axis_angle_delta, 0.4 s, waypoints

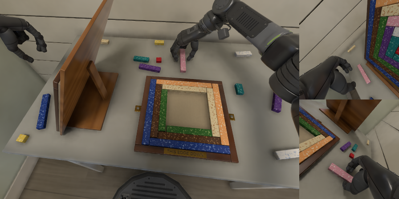R 654 -75 821, 1 0 -100, -1 100 0, 35, tips 15 22 124, 24 73 125, 7 72 125, -10 40 66, -22 39 59. L 479 406 955, 1 0 -100, -98 17 -1, 34, tips 15 -22 125, 24 -72 126, 6 -72 126, -10 -40 66, -21 -38 59. Base. Head 6 47. Camera 158 11 1241, 54 7 -84, 10 -99 -2

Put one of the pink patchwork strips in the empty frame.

right position: 0.0 0.0 -0.3; rotation: -0.01 1.00 0.02 0.8; gripper: 2.0; thumb: 0.0 1.0 0.0; index: 0.0 -1.0 0.0; middle: 0.0 -1.0 0.0; ring: 0.0 0.0 0.0; little: 0.0 0.0 -0.1
left position: 0.0 0.0 0.0; rotation: 0.45 -0.89 0.05 0.2; thumb: 0.0 0.0 0.0; index: 0.0 0.0 0.0; ring: 0.0 -0.1 -0.1; little: 0.1 0.0 -0.1
base: 0.0 0.0 0.0
